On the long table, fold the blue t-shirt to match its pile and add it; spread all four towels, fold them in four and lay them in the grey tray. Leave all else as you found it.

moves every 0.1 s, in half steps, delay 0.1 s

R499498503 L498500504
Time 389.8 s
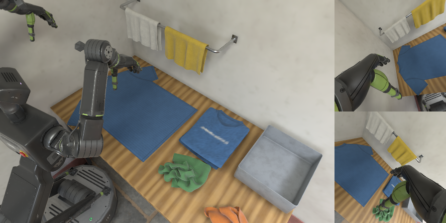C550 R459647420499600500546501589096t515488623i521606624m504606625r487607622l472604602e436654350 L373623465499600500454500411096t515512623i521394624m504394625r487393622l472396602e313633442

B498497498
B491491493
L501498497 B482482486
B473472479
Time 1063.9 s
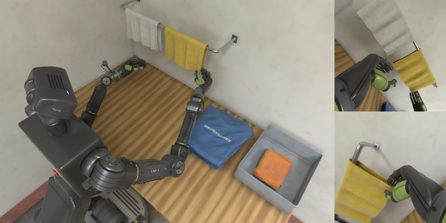C550 R542696486472486595596500529024t515527624i521566625m504566625r488567622l473569609e504727367 L465699506599487489489500401030t515476624i521431625m504430625r488430622l472427609e381751435

R483498511
R488496510
R488498508
R491496504
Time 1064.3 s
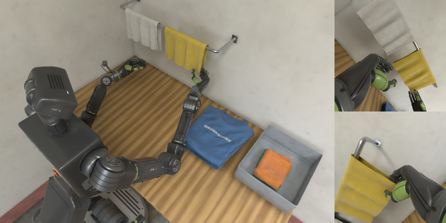C550 R540696488472486595596500528024t515527624i521566625m504566625r488567622l473569609e501728370 L465699506599487489489500401030t515476624i521431625m504430625r488430622l472427609e381751435

R494496502
hold
hold
hold
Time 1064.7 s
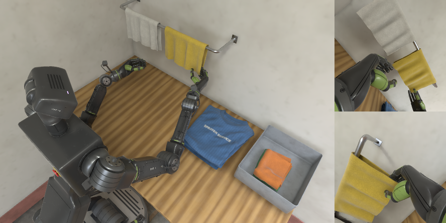C550 R539696489472486595596500528024t515527624i521566625m504566625r488567622l473569609e501728371 L465699506599487489489500401030t515476624i521431625m504430625r488430622l472427609e381751435

hold
hold
hold
hold
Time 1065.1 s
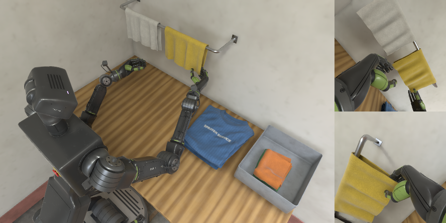C550 R539696489472486595596500528024t515527624i521566625m504566625r488567622l473569609e501728371 L465699506599487489489500401030t515476624i521431625m504430625r488430622l472427609e381751435

hold
hold
hold
hold
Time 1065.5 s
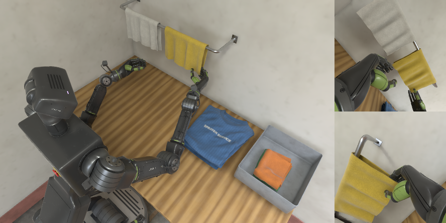C550 R539696489472486595596500528024t515527624i521566625m504566625r488567622l473569609e501728371 L465699506599487489489500401030t515476624i521431625m504430625r488430622l472427609e381751435

hold
hold
hold
hold
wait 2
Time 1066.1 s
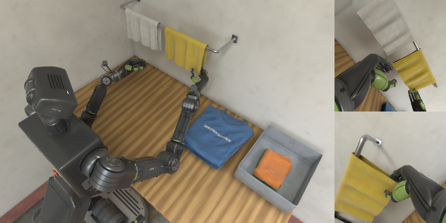C550 R539696489472486595596500528024t515527624i521566625m504566625r488567622l473569609e501728371 L465699506599487489489500401030t515476624i521431625m504430625r488430622l472427609e381751435

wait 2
Rt500501500r500496500l500495500
Rt500505499i500497499m500499500r500494500l500494500
Rt500503500i500497500m500497500r500497500l500498500
Rt500506499i500496499m500498500r500497500l500497500
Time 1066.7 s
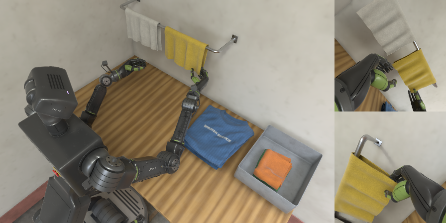C550 R539696489472486595596500528021t515530624i521564625m504566625r488563622l473565609e501728371 L465699506599487489489500401030t515476624i521431625m504430625r488430622l472427609e381751435

Rt500498500i500501500m500501500r499500500l500501500
Rt501506499i500497500m500498500r500497500l500496500
Rt500501501m500496500r500499500l500499500
Rt500503500i500499500m500498500r500498500l500498500
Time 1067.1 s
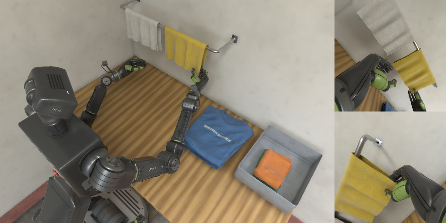C550 R539696489472486595596500528013t516534623i521561625m504563625r488561622l473562609e501728371 L465699506599487489489500401030t515476624i521431625m504430625r488430622l472427609e381751435

Rt499499501i500499500m500498500r500501500l500501500
Rt500505498i500497499m500498499r500496500l500496500
Rt500499500i500501500m499500500r500498500l500498500
Rt501506499i500498500m500499500r500496500l500496500
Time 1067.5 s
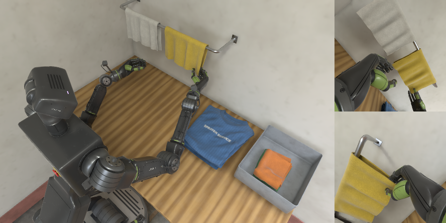C550 R539696489472486595596500528009t515536623i521559624m504560625r487558622l472560610e501728371 L465699506599487489489500401030t515476624i521431625m504430625r488430622l472427609e381751435

Rt500500502i500498501m500497501r500499500l500500499
Rt500502500i500498500m500499500r500499500l500499500
Rt499499501i500498500m500497500r500501500l500501500
Rt500506498i500497499m500498499r500496500l500496500
Rt501511496i500494498m500496498
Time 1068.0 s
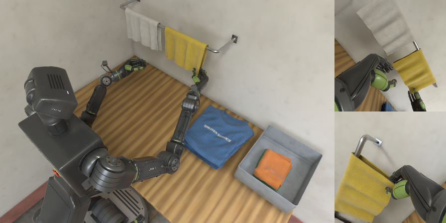C550 R539696489472486595596500528005t515538624i521557625m504558625r487557622l472559609e501728371 L465699506599487489489500401030t515476624i521431625m504430625r488430622l472427609e381751435

Rt501513496i500494498m500497499
Rt501512496i500494498m500497499
Rt502514494i500492497
Rt502514494i499491497m501497499r500499500l500499500
